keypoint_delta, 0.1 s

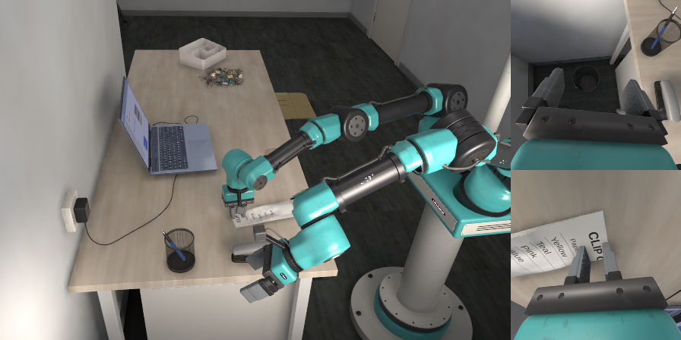R -17 952 1113, 0 100 0, -96 0 -27, 23. L 26 755 664, -77 64 0, 10 12 99, 94. Camera 965, 3 57 82, 100 -4 0

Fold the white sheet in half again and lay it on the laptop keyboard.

R502489500506500502493500498 L500500500
